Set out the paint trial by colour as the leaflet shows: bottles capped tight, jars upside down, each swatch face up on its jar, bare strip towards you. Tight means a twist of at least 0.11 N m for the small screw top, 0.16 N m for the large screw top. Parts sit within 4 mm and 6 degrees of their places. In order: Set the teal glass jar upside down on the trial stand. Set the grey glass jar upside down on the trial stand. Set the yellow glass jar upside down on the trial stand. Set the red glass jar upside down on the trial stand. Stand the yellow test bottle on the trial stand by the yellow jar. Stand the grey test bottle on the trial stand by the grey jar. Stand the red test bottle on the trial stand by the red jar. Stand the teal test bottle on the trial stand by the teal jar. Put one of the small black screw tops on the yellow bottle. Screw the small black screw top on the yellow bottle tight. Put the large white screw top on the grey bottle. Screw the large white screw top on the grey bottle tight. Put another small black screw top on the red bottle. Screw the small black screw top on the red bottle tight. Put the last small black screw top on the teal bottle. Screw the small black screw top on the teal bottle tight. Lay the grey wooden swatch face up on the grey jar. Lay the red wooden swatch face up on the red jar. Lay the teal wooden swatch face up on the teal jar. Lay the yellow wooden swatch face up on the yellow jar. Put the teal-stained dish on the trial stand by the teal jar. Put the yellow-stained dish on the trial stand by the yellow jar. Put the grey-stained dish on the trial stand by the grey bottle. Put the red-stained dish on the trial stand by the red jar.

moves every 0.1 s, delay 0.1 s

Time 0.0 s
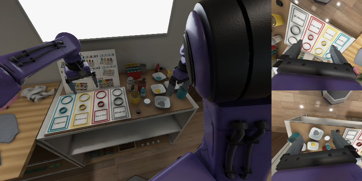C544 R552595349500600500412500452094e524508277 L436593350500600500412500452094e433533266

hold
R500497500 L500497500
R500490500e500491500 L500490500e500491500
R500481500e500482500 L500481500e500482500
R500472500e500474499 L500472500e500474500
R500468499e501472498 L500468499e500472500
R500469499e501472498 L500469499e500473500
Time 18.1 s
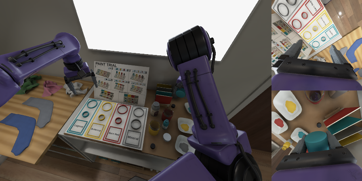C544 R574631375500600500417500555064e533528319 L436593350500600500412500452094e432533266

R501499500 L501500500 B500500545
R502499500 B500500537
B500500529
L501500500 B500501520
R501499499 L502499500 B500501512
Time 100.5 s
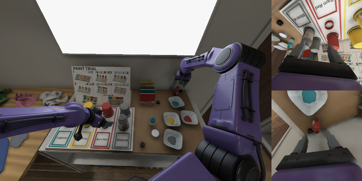C544 R584638410507597525404500528063e576539326 L459629328530587540419500559077e411526250

hold
R500500500
R499505500
R499513500
R499523501
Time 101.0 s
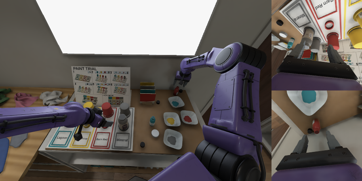C544 R583639410507597525404500528063e576540326 L459629328530587540419500559077e411526251

R500530502
R501534503
R502536504
R501533504
R501530504
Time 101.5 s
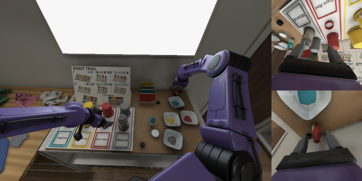C544 R584653411507597525404500528063e575549331 L459629328529587540419500559077e411526250

R500522502
hold
hold
R500500500
hold
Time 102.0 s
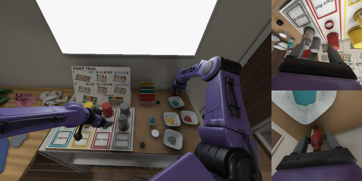C544 R584658412507597525404500528063e574553333 L459629328529587540419500559077e411526251

R500500500500500500462
hold
hold
hold
hold
hold
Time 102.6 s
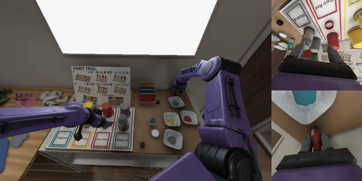C544 R584658412507597525404500528032e574553333 L459629328530587540419500559077e411526251

R500500500500500500490
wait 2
R500487500 L491500495
R499473499500499500500 L481500490
R493455497500495500500 L468500483
R486444492500490500500 L462500478
R478437489500485500500 L464500479
R474435486500482500500e509458472 L473500484
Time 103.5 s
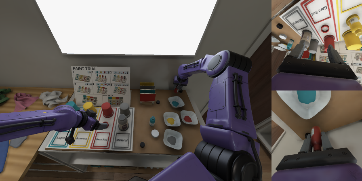C544 R581644411505596526402500521032e576541327 L449629322530587541419500559077e402527242

R469438484499480500500e509461470 L485500491
R464443481499479500500e507465470
R456452477499478500500e502469472
R447462473500477500500e499472474 L499500500
R440475469500477500500e495477479
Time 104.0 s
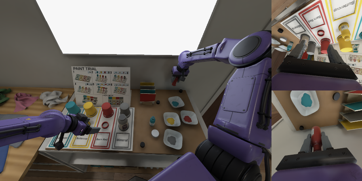C544 R567621403498597526400500493032e578526315 L444629319530587540419500559077e399527239

R436487466500478500500e492481484
R435495465499479500500e489485488
R435499465499480500500e487487491
R435500466499480500500e486489494
R435500465500480500500e485491496
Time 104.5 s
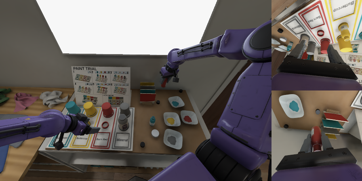C544 R541616389491597524407500463032e573519309 L444629319529587540419500559077e399527239

R435500465500480500500
R435500464500480501500
R435500465499480501500
R435500465499480501500
R435500465500480500500
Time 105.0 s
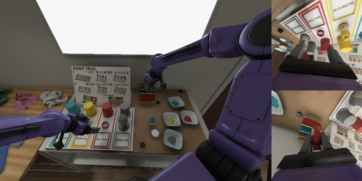C544 R515616375484597521421500438032e565516309 L444629319529587540419500559077e399527239

R435500465500480500500e476499505
R435500464500480500500
R435500464499480501500
R436500465499480501500
R436501465500480501500
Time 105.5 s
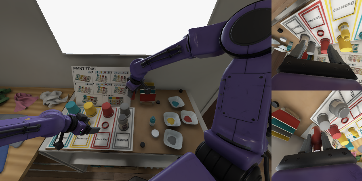C544 R488616360480597515442501419032e554516310 L444629319529587540419500559077e399527239

R436505465500479501500
R437511465500479501500
R441523468500478501500
R447535471500478501500
R455547475500478501500e462533522
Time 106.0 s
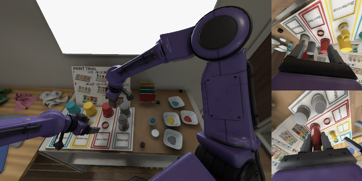C544 R463621345476597508469500405032e538521314 L444629319529587540419500559077e399527240

R462554479500479501500
R469556483500482501500
R476553487500485501500
R485545491
R493535496500495500500
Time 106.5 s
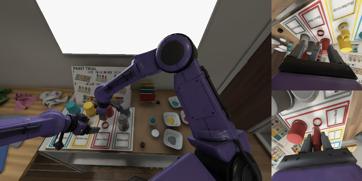C544 R448642337474597501495500400032e524536321 L444629319529587540419500559077e399527239

R498522499
hold
hold
hold
hold
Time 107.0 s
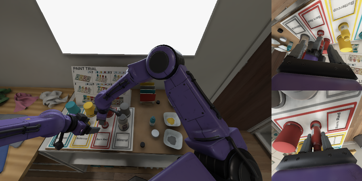C544 R447650336474597500498500400032e521539322 L444629319529587540419500559077e399527239

R500506500
R501511500
R501515500
R500514500
R500510500
hold
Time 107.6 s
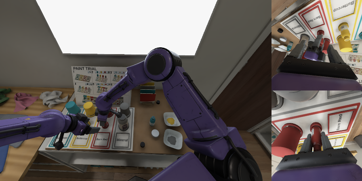C544 R447654336474597500498500400032e519542323 L444629319530587540419500559077e399527239

hold
hold
R500503500
R500506500
R500506500
R500504500500500500520
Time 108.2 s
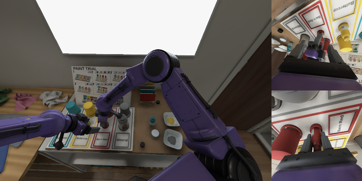C544 R447656337474597500498500400032e519543323 L444629319529587540419500559077e399527239

hold
hold
hold
R501497500 L500499500501503502500
R502488500 L500499500507520509500
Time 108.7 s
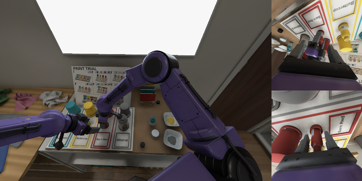C544 R447657336474597500498500400052e518543323 L444629319530587540419500559077e399527239

R503477500 L500500500514540518500
R504464500 L500500500519555525500
R506455500 L500500500521560528500
R510450502 L500500500522561529500e476526494
R515449504 L500500500522562529500
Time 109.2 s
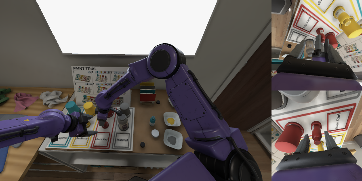C544 R449645337474597501498500400052e525534321 L444629319530587540472467590077e392535237

R524451510e541477498 L500500500522562529500
R532453516 L500499500521562529500
R538454520 L500500500521562528500
R541454522 L501500500521562528500
R542455522 L500500500522562528500
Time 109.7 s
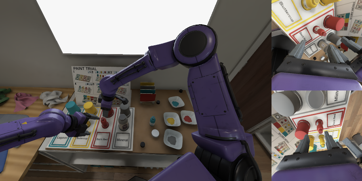C544 R460625342474597501498500400052e544526320 L444629319529587540565451558077e384545235

R541455521 L502499500521559527500e491519498
R539456521 L511496503517545520500
R537459520 L523492506512528512486
R530467517 L539487510509517506500
R524476513 L551483512509514503500
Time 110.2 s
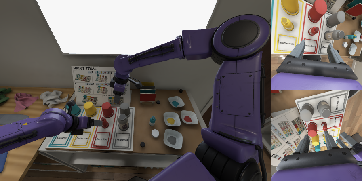C544 R476606351474597501498500400052e563522317 L448628320530586541595470492063e384548238

R514486507 L559481514509514502500e524489531
L562481514510514502500e527491533
L564484514510515502500e530493534
L565488514511515502500e533495535
L565496514511516502500e536500536
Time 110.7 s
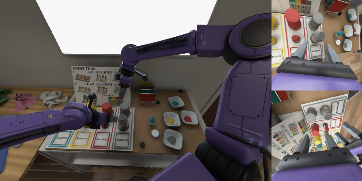C544 R481601353474597500498500400052e565522316 L472620326536581546592477468063e395544252

L565503514511516503500e538505537
L564513514510516503500e540512537
L563519514510515502500e541518536
L561525513510515502500e541524534
L559527513510514502500e541528531
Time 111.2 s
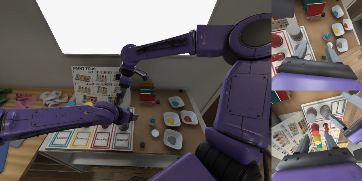C544 R481601353474597500498500400052e565522316 L499624333543576548583488446063e412549267

L557528512510514502500
R500500500 L553527512510513502500
L543522510508511501500
L531516507506508501500
L517509504
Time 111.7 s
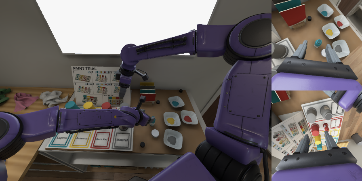C544 R481601353474597500498500400052e565522315 L521634338550572549571498430063e427559276

L507504502502502500500
hold
hold
L500500500
hold
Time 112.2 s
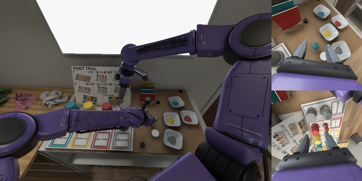C544 R481601353474597500498500400052e565522316 L524636338551571549569500428063e429560277

L501504501e500505501
L503511502e503512503
L506519504e506518504
L508526506e511521505
L508528508e513523505
L509529508e514523504
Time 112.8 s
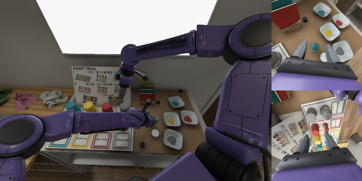C544 R481601353474597500498500400052e565522316 L526642340551571549569500428063e432567279

L509529508e512527503
L509529507e511533502
L508527507e510531501
L507524506e509530500
L504518505e505524499
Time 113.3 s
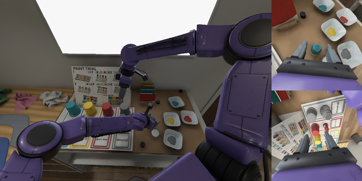C544 R481601353474597500498500400052e565522316 L530654343551571549569500428063e437579279

L503510503
hold
hold
hold
L500500500500500500462
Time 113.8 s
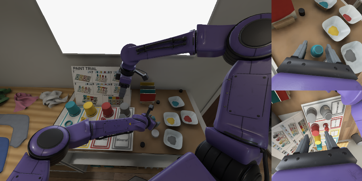C544 R481601353474597500498500400052e565522316 L531658344551570549569500428063e437583279

hold
hold
hold
hold
hold
R509500505 L499487500
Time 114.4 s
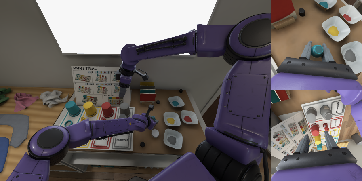C544 R481601353474597500498500400052e565522316 L531658344551570549569500428035e437583279

R519500510 L498473500500499500500
R532500517 L492455501500495500500e488472501
R538500519e530511501 L486445501500490500500e481468498
R535500518 L478438502500484500500e477465496
R527500514 L472436502500481500500e478461494
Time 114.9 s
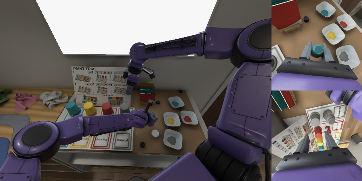C544 R492602360474597500498500400052e574525316 L527641345546571554576500435035e432572279

R515499509 L465437502500479500500e477459491
L458441501500477500500e478459489
L448451501500476500500e474463486
R500500499 L439462501500475500500e471468483
L431476501500476500500e467475481
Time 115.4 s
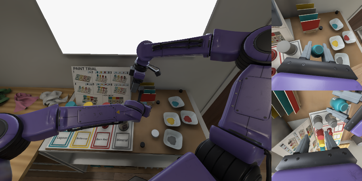C544 R496601362474597500498500400052e577527316 L509619345527570566592500462035e421556274

L427487501500477501500e465482480
L424495501500478501500e465487479
L423499501499478500500e466490478
L423500500499478500500e467492477
L423501500499478500500e469494477
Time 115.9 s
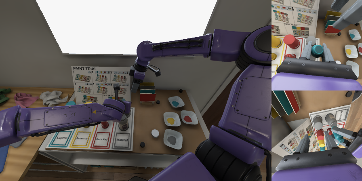C544 R496601362474597500498500400052e577527316 L478615345506571571600499492035e407550265

L423501499500478501500e472494477
L423501499500478501500e473495476
L423501498500478500500e475496476
L423500499500478500500e476498476
L423500498500478500500e478500477
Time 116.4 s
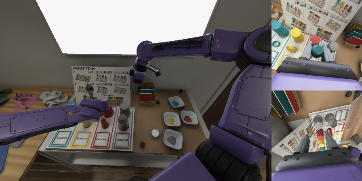C544 R496601362474597500498500400052e577527316 L447615344484570569597500523035e395549255

L424500498500478500500e480501478
L424500498500479501500e482501479
L424501497499479501500e485502481
L425505497499478500500e487504484
L427511496500477500500e490506489
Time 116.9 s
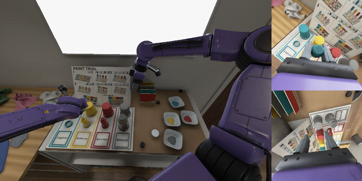C544 R496601362474597500498500400052e577527316 L415616343464571561586500551035e388549246

L431522497500476500500e493511497
L438535496500476501500e497516505
L447547496500477501500e501522513
L457555496500478501500e505527519
L467557497500481500500e507527520
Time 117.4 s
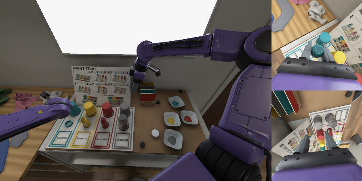C544 R496601362474597500498500400052e577527316 L390630341446571545564500577035e387556248

L475554497500484500500e507528518
L485545498
L492536498500495500500
L498521500
L500510500
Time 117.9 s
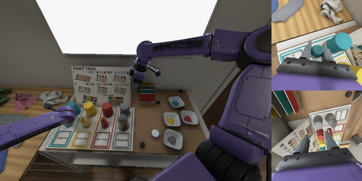C544 R496601362474597500498500400052e577527316 L383648340439571536552500586035e389566254

hold
hold
hold
L500505500
L500511500
L500515500
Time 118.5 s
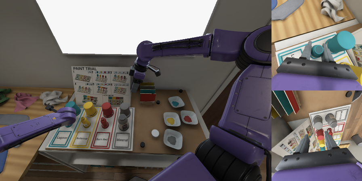C544 R496601362474597500498500400052e577527316 L383650341440571537552500585035e390567254

L500514500
hold
hold
hold
L500500499
hold
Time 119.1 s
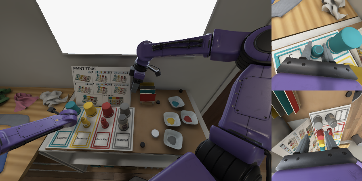C544 R496601362474597500498500400052e577527316 L383654340440571537552500585035e390569255

hold
R511505504501498498500 L500503500
R524510508502495496500 L500506500
R541518513503492494500
R553523516503490492500 L501503500500500500517
R560526519504488491500
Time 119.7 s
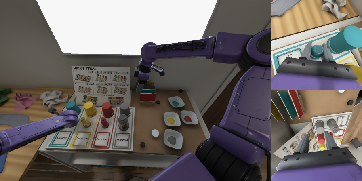C544 R507606366480598502505503400052e582529316 L383656341440571537552500585046e391569256

R563528519504487490485e527520498
R563528520504487489500e527521498
R564528520504487489500
R564528521505487489500
R564528521505487489500 L500498500e498502498
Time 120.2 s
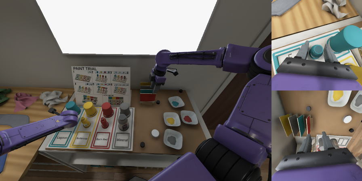C544 R533618374493600505525506403037e593538315 L383656340440571537552500585052e391570256

R565528520505487489500 L504489498e496497495
R564527520505488489500 L508478495
R564527520505488489500e521525494 L513464492
R564527521505488489500e520526494 L516456490
R565527521504487489500e519527494 L521453489501500502500
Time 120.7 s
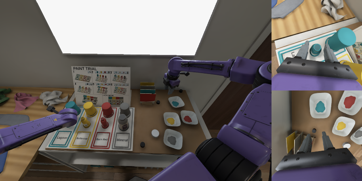C544 R559629383506599512543508410037e602548312 L386646338440571537552500585052e389564253

R564527522504487489500e516525494 L527457488503501503509
R563527522504487490500e507512497 L540469488506504508500
R559527525505489490500e498502503 L552482488509507511500
R550523530504491492500e493503510 L560494489511509515500
R540521535503494494500 L560500490513509516500
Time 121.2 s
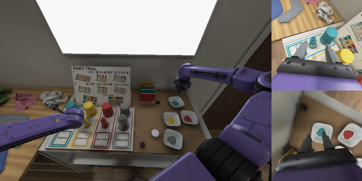C544 R584640393517597519558506419037e605553312 L403634334435560547557499582061e392556255

R530518540 L555510491513510516500e534510534
R524518543 L548520492513510516500e535521534
R519516545 L535533495513510515500e535532532
R515516545 L524541497512509514500e532541528
R512514540 L514540499510507512500e525541520
